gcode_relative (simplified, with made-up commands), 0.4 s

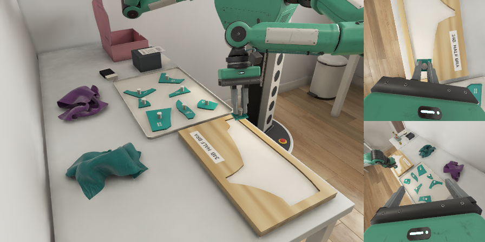R 501 -207 382, 60 49 -64, 59 -81 -7, 110. L 626 292 90, 25 29 -92, 75 -66 0, 15. Base. Camera 1219 616 501, -60 -57 -56, -67 74 -3

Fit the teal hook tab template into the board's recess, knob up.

T2 G91 G1 X-8.6 Y1.1 Z-17.6 A0.5 B0.3 C7.7 S12.7
